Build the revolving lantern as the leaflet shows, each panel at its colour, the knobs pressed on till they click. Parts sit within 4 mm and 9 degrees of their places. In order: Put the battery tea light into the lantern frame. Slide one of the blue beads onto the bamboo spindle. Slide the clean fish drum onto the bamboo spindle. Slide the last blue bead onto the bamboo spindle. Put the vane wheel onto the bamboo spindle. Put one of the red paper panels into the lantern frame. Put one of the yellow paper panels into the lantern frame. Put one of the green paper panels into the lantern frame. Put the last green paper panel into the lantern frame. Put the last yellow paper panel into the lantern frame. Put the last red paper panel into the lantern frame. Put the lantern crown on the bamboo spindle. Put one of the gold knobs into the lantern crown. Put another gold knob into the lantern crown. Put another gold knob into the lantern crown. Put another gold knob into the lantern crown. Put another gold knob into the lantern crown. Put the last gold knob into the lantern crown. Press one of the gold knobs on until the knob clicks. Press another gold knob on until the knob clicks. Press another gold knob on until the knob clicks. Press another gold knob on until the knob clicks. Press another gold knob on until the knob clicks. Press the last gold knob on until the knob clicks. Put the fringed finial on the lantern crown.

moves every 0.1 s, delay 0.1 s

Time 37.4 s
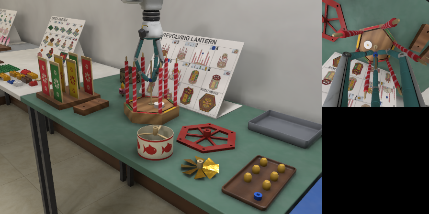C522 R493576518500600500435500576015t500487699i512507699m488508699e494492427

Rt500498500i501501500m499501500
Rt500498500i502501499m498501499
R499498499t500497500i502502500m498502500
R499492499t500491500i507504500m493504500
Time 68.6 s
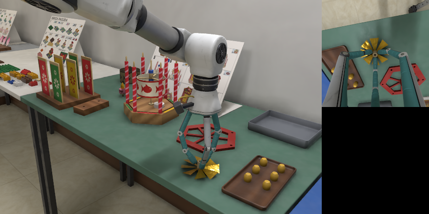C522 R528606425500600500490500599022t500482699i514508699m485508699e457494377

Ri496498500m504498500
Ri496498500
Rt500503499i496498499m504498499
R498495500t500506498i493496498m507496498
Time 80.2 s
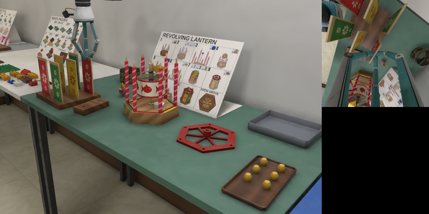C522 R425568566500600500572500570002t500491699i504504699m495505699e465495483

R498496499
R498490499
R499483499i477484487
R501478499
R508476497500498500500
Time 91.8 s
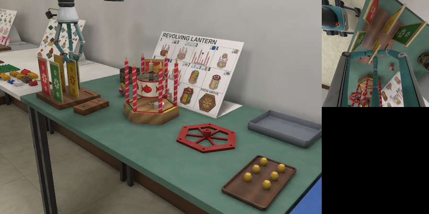C522 R412568554500600500572500569013t500487699i511507699m489506699e467495479

Rt500504500i496498500m504498500
Rt500499500i496498500m501500500
Rt500499500i496497500
Ri496497500
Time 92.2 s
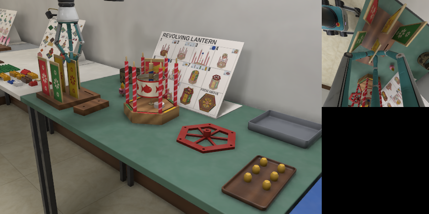C522 R412568554500600500572500569007t500489700i507505700m492505700e467495479

Rt500504499i496497498m504497498
Rt500512496i488492494m514491494
Rt500519492i479487488m523487489
Rt500520492i476485487m524486488
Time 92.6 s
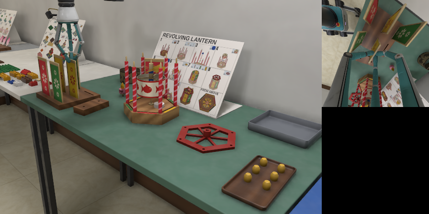C522 R412568554500600500572500569002t500490699i504503699m495503699e466495479

R498498499m524486488
R498493499
R499486499t500519492
R501479499500501499500
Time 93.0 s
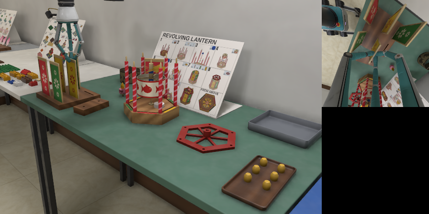C522 R412567553500600500572500569000t500491698i503503699m496503698e466495479

R504475498500504499500
R511476496499509499500
R518479494499514499500
R526484492499519498500e508490483
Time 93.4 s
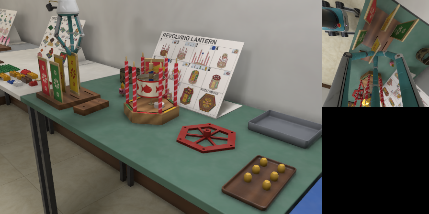C522 R415560553500600500576500565000t500491698i504503699m496503698e467492479

R530489491499523498500
R532493491499524498500
R533495490499525498500
R533497490499525498500
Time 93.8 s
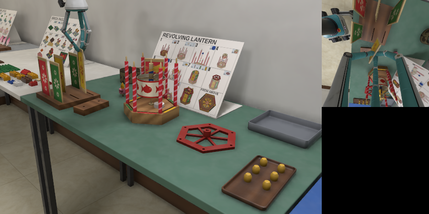C522 R425556550502600498590499544000t500491698i504503699m496503698e469489473

R533497490499525497500
R532498490500524497500
R533498490500524497500
R533498490500524497500
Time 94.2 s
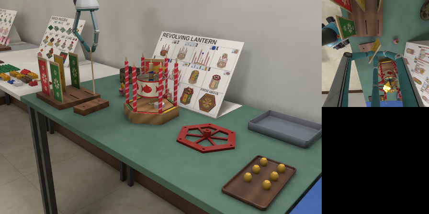C522 R436556547504600497598497518000t500491698i504503699m496503698e472489467

R533498490500525497500
R532499491500525497500e505499483
R533499490500525497500e505499482
R533499490500524497500e504498484
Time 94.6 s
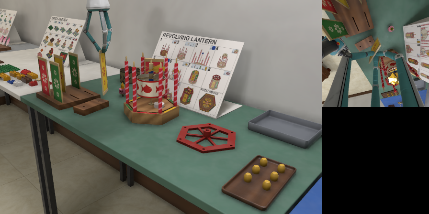C522 R446556544505600496600494493000t500491698i504503699m496503698e474490461

R534498490500524496500
R533499489501524496500
R534499489501524496500
R533500488501523496500
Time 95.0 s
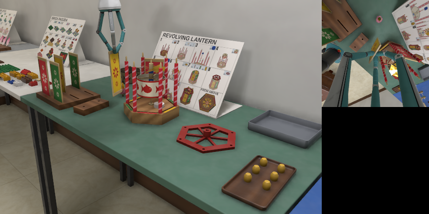C522 R459556540508600494592491463000t500491698i504503699m496503698e475489456

R532500489501522497500
R526501490501517497500
R519501492500512498500
R511500495500507498500
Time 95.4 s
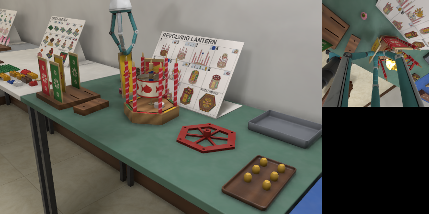C522 R469557536509599493581488442000t500491698i504503699m496503698e476490451

hold
hold
hold
hold
hold
